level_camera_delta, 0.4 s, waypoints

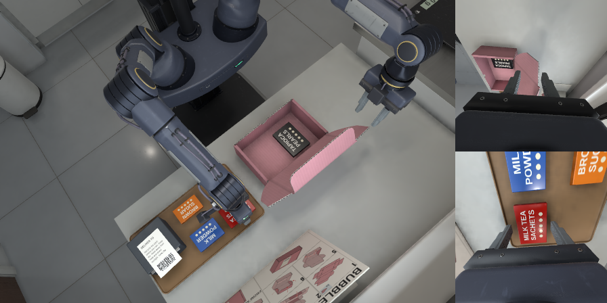R -117 1020 212, -1 100 0, -62 -1 79, 82. L 242 833 406, -24 95 -19, 61 0 -79, 44. Base. Camera 1051, -13 92 36, 99 14 0

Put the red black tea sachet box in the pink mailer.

R500511501500500500496 L500500500
